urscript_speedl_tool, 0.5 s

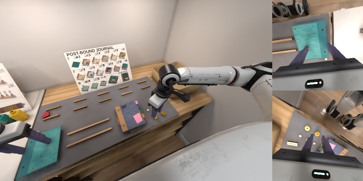R 112 453 256, 0 100 0, -69 0 -72, 37. L -461 475 100, 2 100 1, -92 2 -40, 87. Base. Camera 527, 0 73 69, 100 0 0

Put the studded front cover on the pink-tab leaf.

speedl(in_tool([0.000, 0.000, 0.000, 0.00, 0.00, 0.00]), a=5) # right
rq_move(181) # right
speedl(in_tool([0.000, -0.196, -0.047, 0.01, 0.00, 0.00]), a=5) # left
rq_move(102) # left
set_base([0.000, 0.000, 0.000])
